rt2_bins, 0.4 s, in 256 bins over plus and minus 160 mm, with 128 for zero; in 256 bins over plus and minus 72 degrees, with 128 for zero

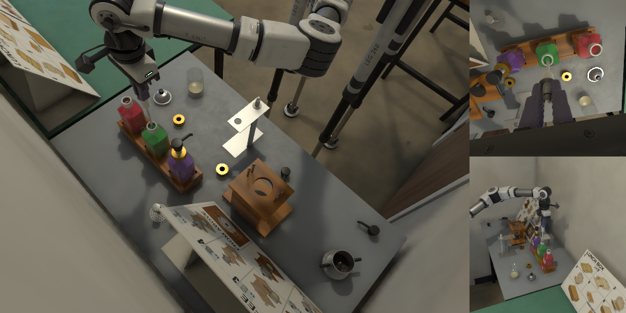R 802 -113 299, 0 1 -100, -1 -100 -1, 12. Base. Camera 1008 329 899, -36 -27 -89, -69 72 6

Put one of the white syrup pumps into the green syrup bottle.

0 128 128 70 128 128 128 255 128 128 128
